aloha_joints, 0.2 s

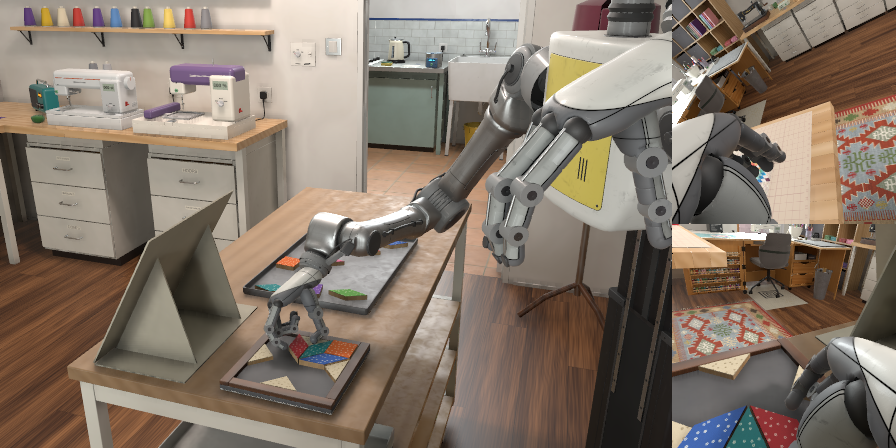R joints 15 32 -39 108 35 -50 41, 566 -90 26, -10 48 -87, 96 27 3, 28, tips 15 19 122, 17 80 124, 7 47 79, -11 44 70. L joints -14 81 56 128 91 -96 27, 404 541 481, 0 0 -100, -100 0 0, 104, tips 9 10 133, 25 -112 135, 7 -113 135, -11 -113 131. Torso joints 823. Base. Camera 645 952 651, -13 -93 -35, -99 14 0
[-0.241, 1.408, 0.971, 2.228, 1.585, -1.679, 0.479, 1.00, 0.009, 0.010, 0.133, 0.025, -0.112, 0.135, 0.007, -0.113, 0.135, -0.011, -0.113, 0.131, 0.266, 0.553, -0.675, 1.889, 0.611, -0.875, 0.717, 0.27, 0.015, 0.019, 0.122, 0.017, 0.080, 0.124, 0.007, 0.047, 0.079, -0.011, 0.044, 0.070, 0.823, 0.000, 0.000, 0.000]

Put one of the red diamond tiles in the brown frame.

[-0.241, 1.408, 0.971, 2.228, 1.585, -1.679, 0.479, 1.00, 0.009, 0.010, 0.133, 0.025, -0.112, 0.135, 0.007, -0.113, 0.135, -0.011, -0.113, 0.131, 0.266, 0.554, -0.674, 1.891, 0.610, -0.877, 0.718, 0.29, 0.015, 0.017, 0.122, 0.017, 0.080, 0.123, 0.007, 0.047, 0.080, -0.011, 0.044, 0.071, 0.823, 0.000, 0.000, 0.000]
